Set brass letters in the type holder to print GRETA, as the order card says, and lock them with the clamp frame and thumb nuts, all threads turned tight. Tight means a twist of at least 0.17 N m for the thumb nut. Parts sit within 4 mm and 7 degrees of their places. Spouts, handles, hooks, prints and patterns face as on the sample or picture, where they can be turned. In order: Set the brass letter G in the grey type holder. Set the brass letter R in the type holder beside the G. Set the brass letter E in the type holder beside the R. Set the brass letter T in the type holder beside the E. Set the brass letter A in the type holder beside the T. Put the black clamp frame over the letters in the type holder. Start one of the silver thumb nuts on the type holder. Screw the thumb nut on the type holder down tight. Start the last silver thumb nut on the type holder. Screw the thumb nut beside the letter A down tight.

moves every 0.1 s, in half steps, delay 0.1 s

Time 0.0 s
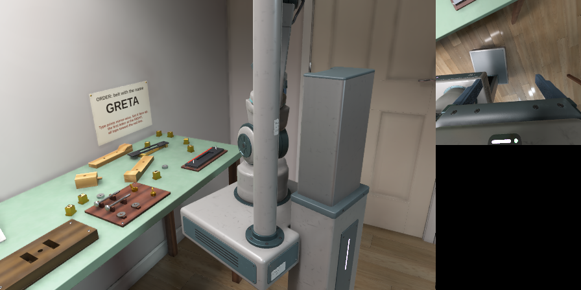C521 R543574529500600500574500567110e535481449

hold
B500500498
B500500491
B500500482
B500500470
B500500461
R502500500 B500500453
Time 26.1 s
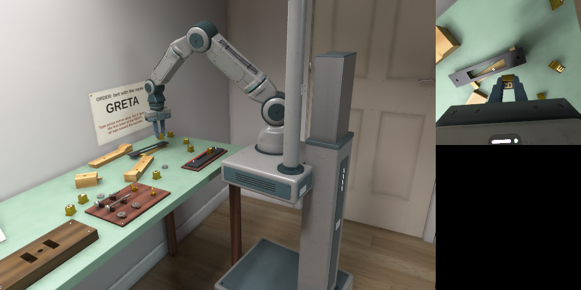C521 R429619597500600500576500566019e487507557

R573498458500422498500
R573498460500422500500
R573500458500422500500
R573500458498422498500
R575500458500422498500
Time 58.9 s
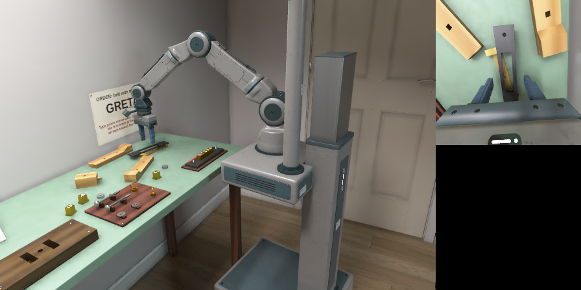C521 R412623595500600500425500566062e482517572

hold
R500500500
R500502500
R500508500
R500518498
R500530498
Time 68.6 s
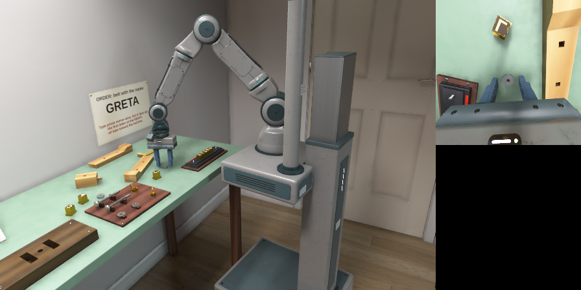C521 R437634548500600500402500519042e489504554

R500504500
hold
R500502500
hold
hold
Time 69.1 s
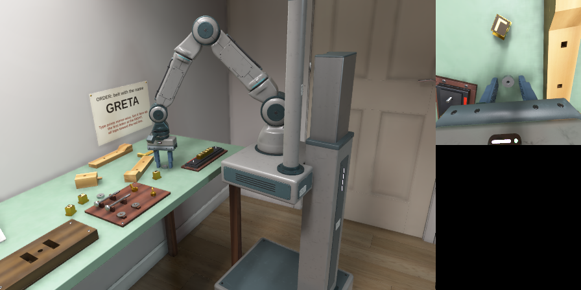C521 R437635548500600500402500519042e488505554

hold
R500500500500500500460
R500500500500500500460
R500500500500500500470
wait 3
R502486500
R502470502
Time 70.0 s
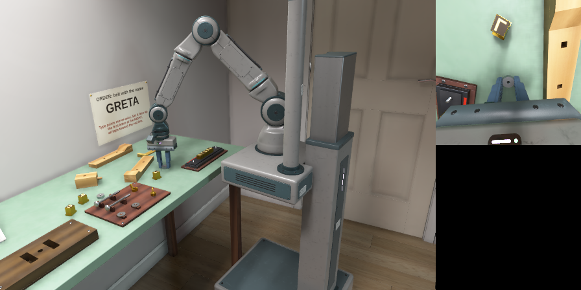C521 R437636548500600500402500519023e488505554

R504442504500498500500
R513424509
R538428525500494500500
R567450543500488500500
R586476556500484500500
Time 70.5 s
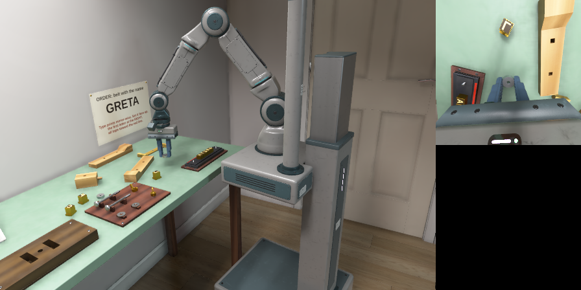C521 R440622550500600500401500517023e498497555

R591492559500484500500
R593502559500484498500
R593504559500484498500
R595504559500484500500
R595504561500484500500
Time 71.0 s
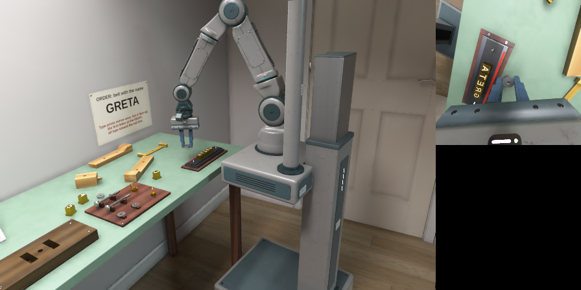C521 R463619565500600500400500503023e514489560

R595504561500484500500
R591504559500484498500
R580506550500486498500
R563512539500488498500
R538520525500490500500
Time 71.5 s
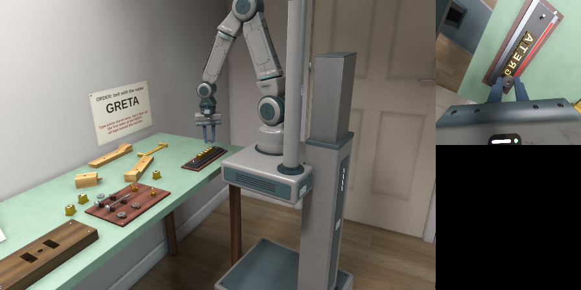C521 R485621579500600500401500490023e527486564

R517524511500492500500
R504518504500494500500
R500510500
hold
hold
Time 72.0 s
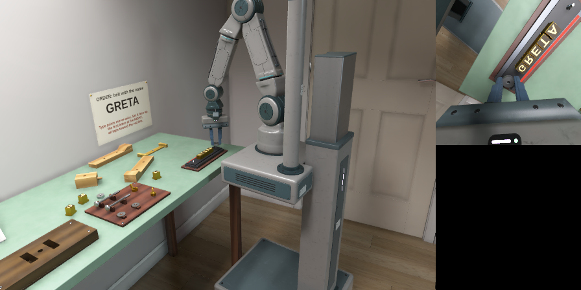C521 R491625583500600500401500483023e526487568

R500500500
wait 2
R499504508
R497508514
R497512516
R499512512
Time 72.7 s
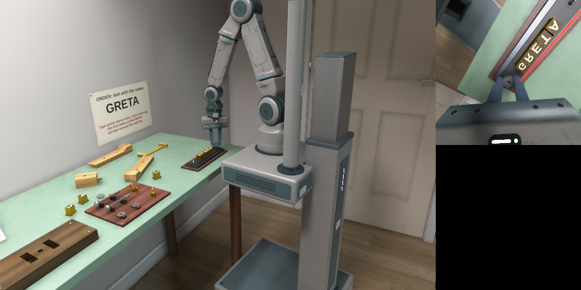C521 R490627585500600500401500483023e525488570

R500514506
R500514502
R500512500
R500506500
R500504500
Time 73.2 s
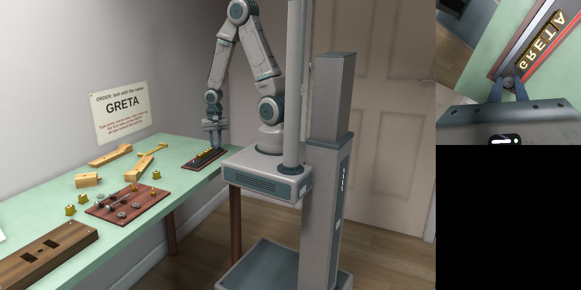C521 R490629586500600500401500483023e522490572

hold
hold
R500504500500546500500
R500504500502592500500
R500504500502620500500e472500472
R498504500500622500500
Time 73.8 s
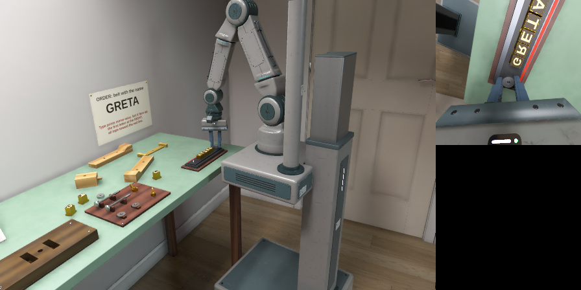C521 R490629586500600500402500522023e521490570

R498504500500622500500
R498504500500622500500
R498504500500622500500
R498504500502624500500
R498504500502624500500
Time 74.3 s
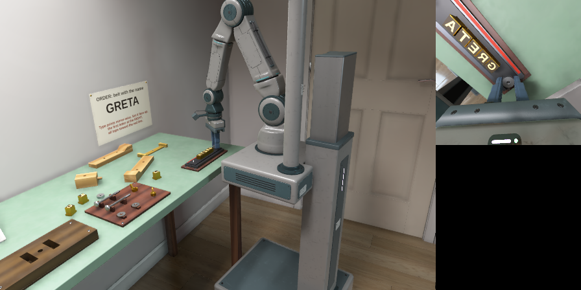C521 R490629586500600500470500595022e516489564

R498504500502622500500e474506472
R498504500502622502500
R498504500502622500500
R498504502500624500500
R498504502500622500500
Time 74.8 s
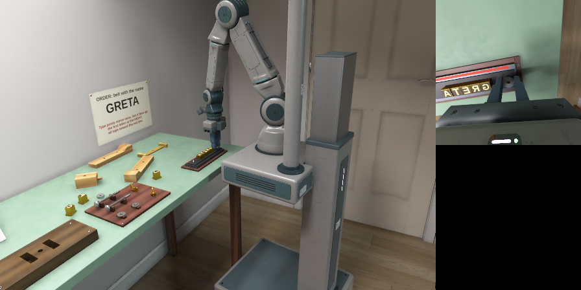C521 R490629586500600500568500574022e511490558

R498504502502622500500e471510468
R500504502502622500500
R500504502502624500500
R500504500502624500500
R500504500502622500500
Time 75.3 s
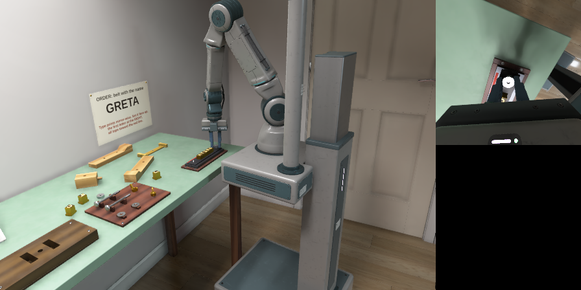C521 R490629586500600500598500478022e506492550

R500504500500622500500e467518462
R500504500500622500500
R500504500502624500500
R500504500502624500500
R500504500500622500500
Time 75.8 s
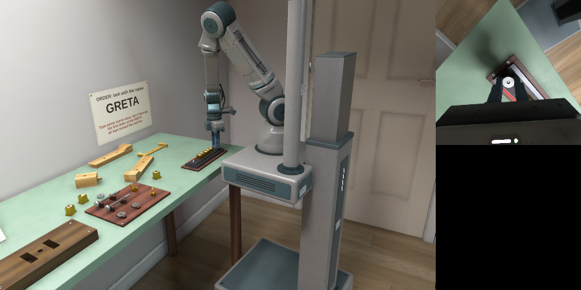C521 R490630586500600500530500404022e499496541

R500504500500622500500
R500504500502622500500
R500504500502624500500e460538453
R500504500500616500500
R500504500500576500500
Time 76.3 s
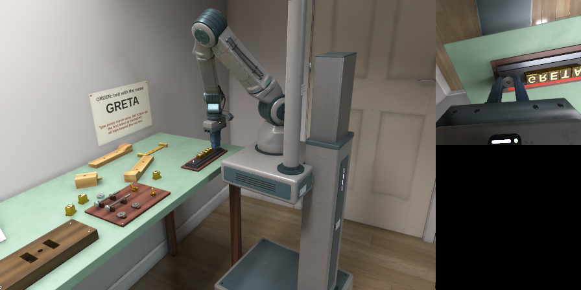C521 R490630586500600500432500426022e491502531

R500504500500532500500
hold
hold
R500504500500502500512
hold
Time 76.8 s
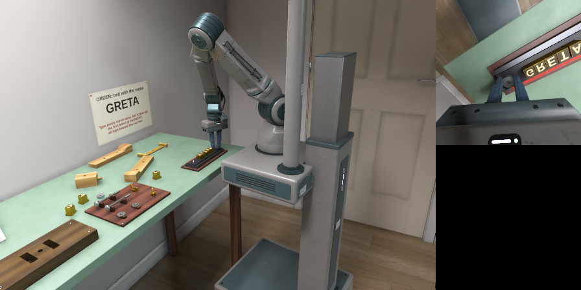C521 R490630586500600500417500444022e488505528

hold
hold
R500500500500492500500
R500500500500452500500
R500500500500410500500
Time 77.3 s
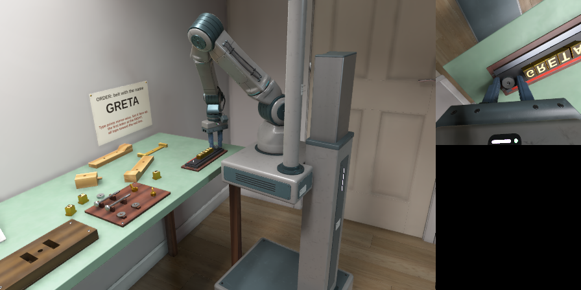C521 R490630586500600500419500441034e488505528

R500500500500386500500
R500500500500380500500
R500498500500378500500
R500498500498378500500e529478536
R500498500498380500500
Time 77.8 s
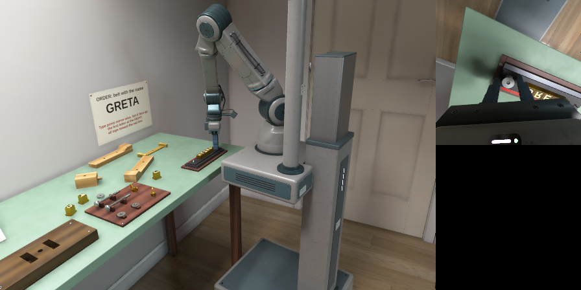C521 R490630586500600500505500400034e495498537

R500500500500380500500
R500500500500380500500
R500500500500378500500
R500500500500378500500
R500498500500380500500
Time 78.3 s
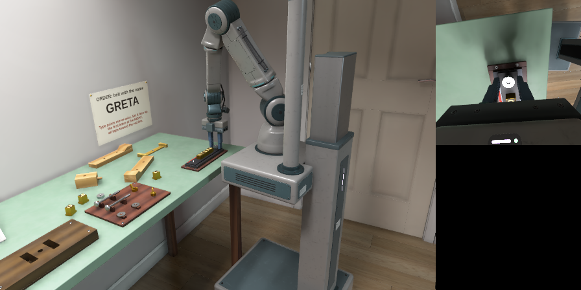C521 R490630586500600500589500455034e503493546

R500498500500380500500
R500500500500380498500
R500500502500380500500
R500500502498380500500
R500500500498380500500
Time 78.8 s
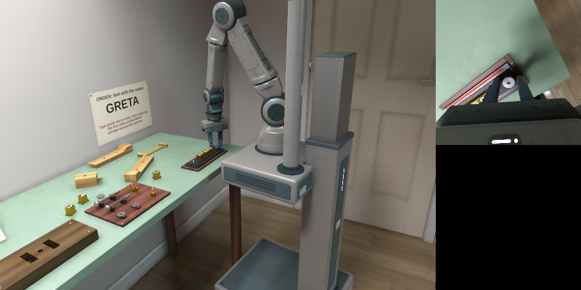C521 R490630586500600500584500554034e509491555

R500500500500380500500e513496519
R500500500500380500500
R502500500500380500500
R500500502500380500500
R500498500500380500500
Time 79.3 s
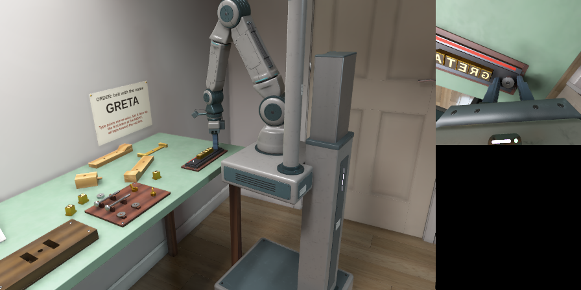C521 R490630586500600500485500599034e514490562

R500498500500380500500
R500500500500380500500
R500500500500380500500
R500500500500380500500
R500498500500380500500
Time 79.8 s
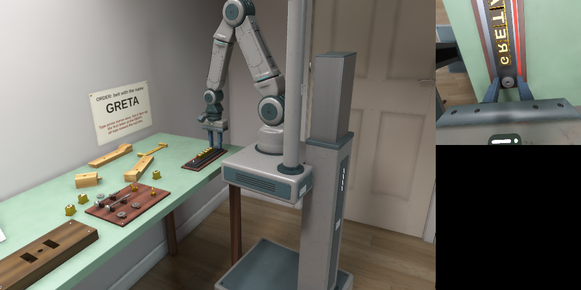C521 R490630586500600500411500546034e518490567

R500500500500380500500
R500500500500380500500
R500500502500380500500e516502523
R502500502500380500500
R500500500500386498500
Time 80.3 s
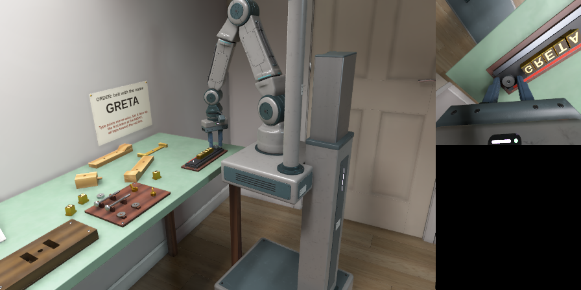C521 R490629586500600500416500446034e523490573

R500500500500426498500
R500500500500470500500
hold
R500500500498500500465
hold
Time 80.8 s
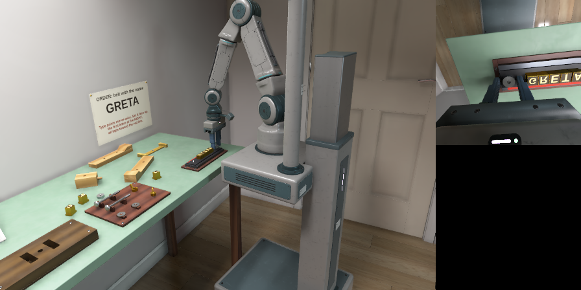C521 R490629586500600501447500415032e525490577

hold
hold
hold
hold
R500500500500548500500
R500500500502594502500
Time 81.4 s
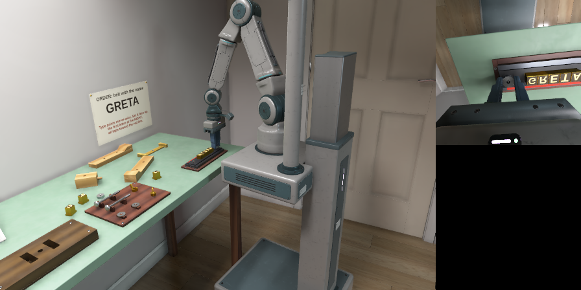C521 R490629586500600500446500416023e525491577

R500500500502620500500
R500500500500620500500
R500500500500620500500
R500500500500622500500
R500500500502622500500e479498467
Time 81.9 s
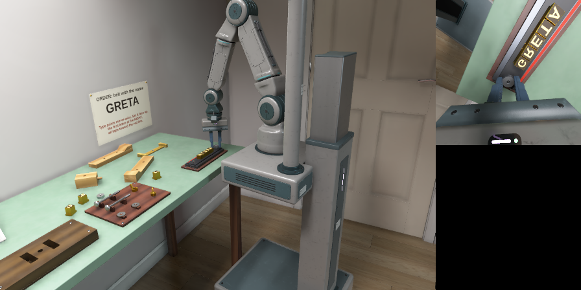C521 R490630586500600500400500502023e521490572

R498500500502620500500
R498500500500620500500
R498500500500620500500
R498500500500620500500
R498500500500620500500
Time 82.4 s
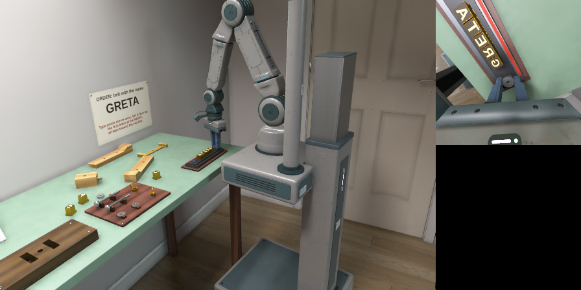C521 R490630586500600500452500588023e517490565

R498500500502620500500
R498500502502620500500e478502470
R498500502502620500500
R498500502502622502500
R498500502502622502500
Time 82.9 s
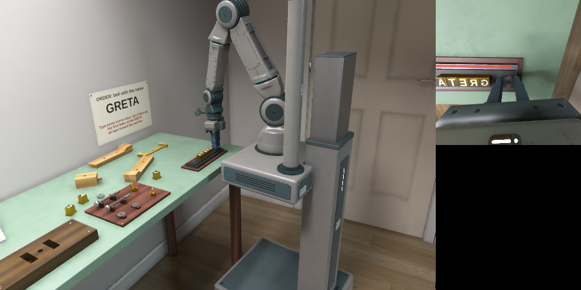C521 R490630586500600500552500586023e512490559

R498500502502620500500
R498500502500620500500
R498500502500620500500e473510464
R500500502502620500500
R500500502502620500500
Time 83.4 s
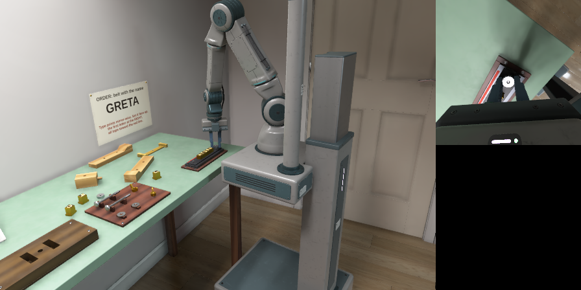C521 R490630586500600500600500498023e507492552

R500500502500622500500
R500500502500622500500
R500500502500620500500
R500500502500620498500
R502500500500620498500
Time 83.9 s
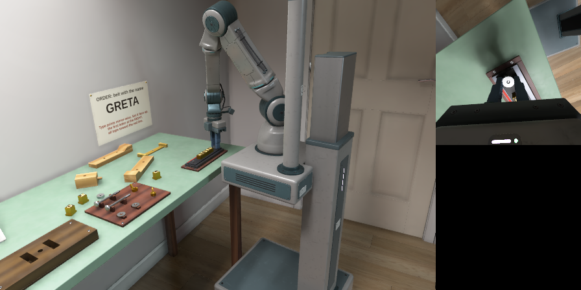C521 R490630586499600500548500412023e500495543

R502500500502620498500e462526453
R502500500500620500500
R502500500500622500500
R502500500500622500500e466536452
R502500500500614498500
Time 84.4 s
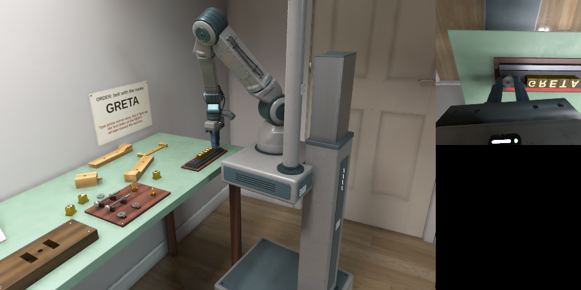C521 R490630586499600500448500415023e492501533

R500500500500574498500
hold
hold
R500500500502500500500
hold
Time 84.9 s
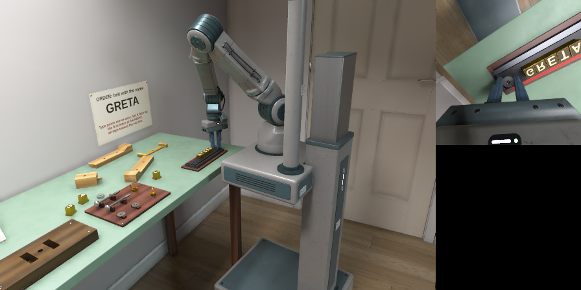C521 R490630586500600500417500444023e488506527

hold
hold
R500500500500500500512
hold
hold
hold
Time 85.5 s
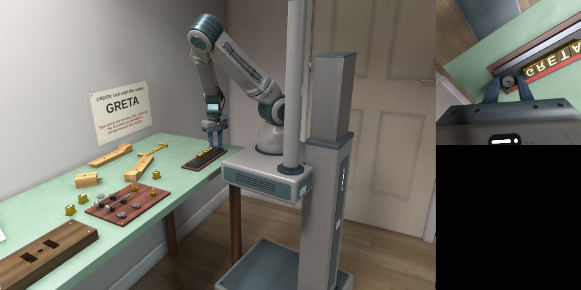C521 R490630586499600500417500444035e488506527

R500500500500474498500
R500500500500430498500
R500498500500394500500
R502498502498382500500
R502500500498380500500
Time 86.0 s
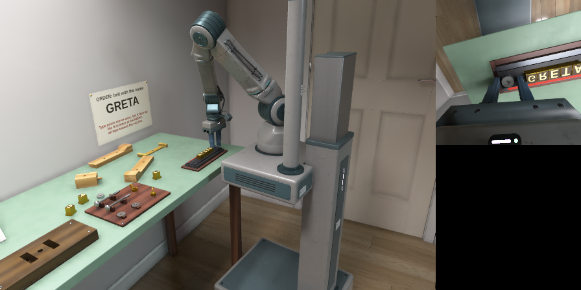C521 R490630586500600500446501416035e491503531

R500500500500380500500e529474540
R500498500500378502500
R500498500500378500500
R500500500498380500500
R500500500500380500500
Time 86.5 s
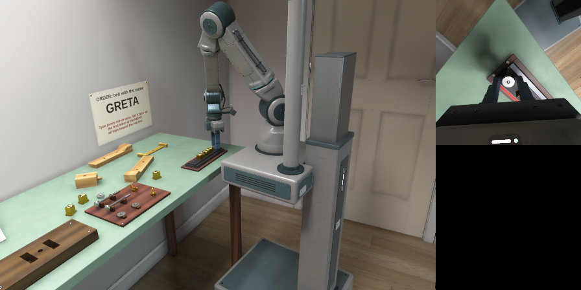C521 R490630586500600500545500411035e499495541

R500500500500380500500
R500500500500378500500
R500500500498380500500
R500500502498380500500
R500500500500380500500e518494523
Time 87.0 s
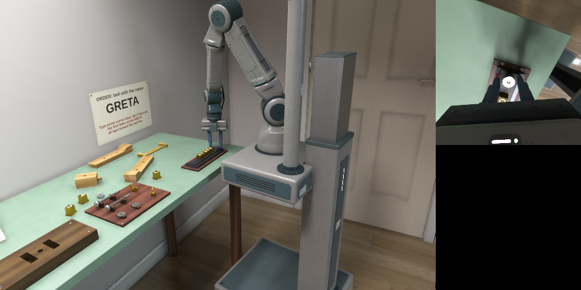C521 R490630586500600500600500495035e506492551

R500500500500380500500
R502500498500380498500
R500498502500380500500
R500498502500380500500
R500500500500380500500
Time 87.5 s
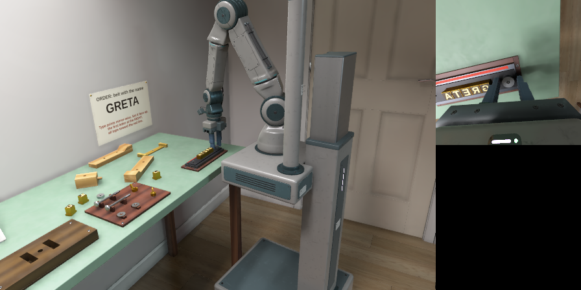C521 R490629586500600500546500589035e512490559

R500500500500378500500
R500500500498380500500
R500500500500380500500
R500500500500380500500
R500500500500380500500
